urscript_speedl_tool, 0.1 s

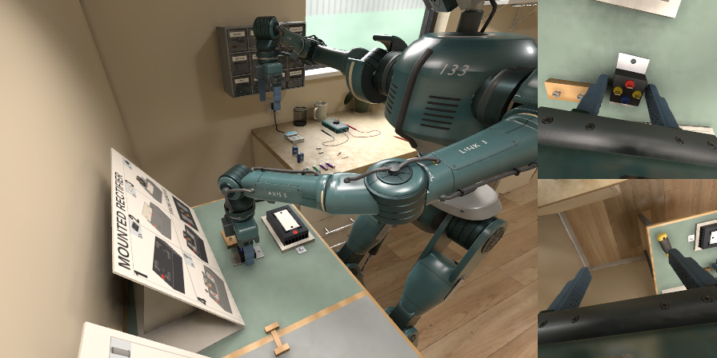R -10 249 866, 0 100 0, 39 0 -92, 110. L -82 509 465, 0 100 -1, 35 -1 -94, 54. Base. Camera 528, -3 54 84, 100 5 0

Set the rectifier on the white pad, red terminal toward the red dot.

speedl(in_tool([0.000, 0.000, 0.000, 0.00, 0.00, 0.00]), a=5) # right
rq_move(0) # right
speedl(in_tool([0.000, 0.000, 0.000, 0.00, 0.00, 0.00]), a=5) # left
rq_move(143) # left
set_base([0.000, 0.000, 0.00])
